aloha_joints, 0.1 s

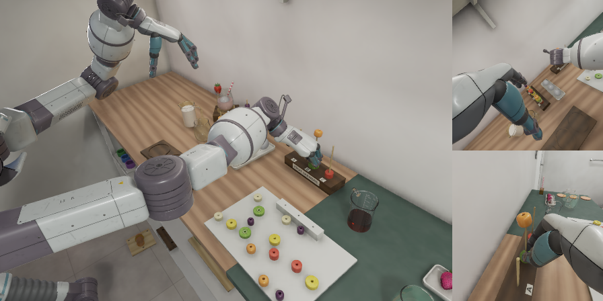R joints 120 1 -98 42 -131 82 -47, 1065 -4 74, 46 11 -88, 25 -97 0, 0, tips 21 45 153, 24 71 155, 8 54 93. L joints 113 50 -38 112 68 -112 45, 689 274 398, 0 0 -100, -100 0 0, 119, tips 22 14 152, 30 -130 154, 6 -130 154. Torso joints 364. Base. Camera 584 -700 756, 19 78 -60, 94 -32 -11
[1.981, 0.866, -0.657, 1.952, 1.186, -1.958, 0.779, 1.00, 0.022, 0.014, 0.152, 0.030, -0.130, 0.154, 0.006, -0.130, 0.154, 2.102, 0.017, -1.708, 0.740, -2.285, 1.429, -0.826, 0.00, 0.021, 0.045, 0.153, 0.024, 0.071, 0.155, 0.008, 0.054, 0.093, 0.364, 0.000, 0.000, 0.000]

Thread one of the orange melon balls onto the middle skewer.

[1.981, 0.866, -0.657, 1.952, 1.187, -1.959, 0.779, 1.00, 0.022, 0.014, 0.152, 0.030, -0.130, 0.154, 0.006, -0.130, 0.154, 2.106, 0.019, -1.707, 0.744, -2.283, 1.433, -0.827, 0.00, 0.021, 0.046, 0.153, 0.024, 0.071, 0.155, 0.008, 0.054, 0.093, 0.364, 0.000, 0.000, 0.000]
